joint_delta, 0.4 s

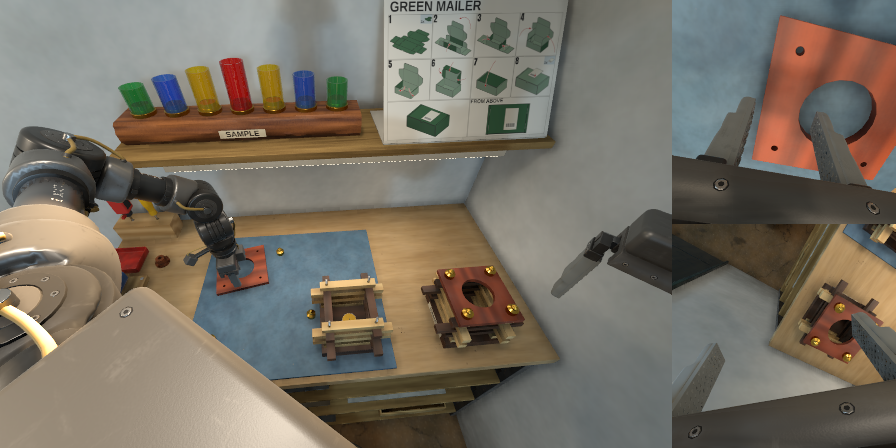R joints 147 20 -125 126 -49 36 -156, 403 -156 468, 0 0 -100, 19 98 0, 110. L joints 80 73 -124 99 -47 -9 71, 356 540 64, 0 0 -100, 67 74 0, 49. Torso joints 924. Base. Head 32 46. Camera 118 43 761, 59 37 -72, 53 -85 0

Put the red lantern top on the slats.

R498500500503501496503500 L421461527448549499492500 T502 B500500500
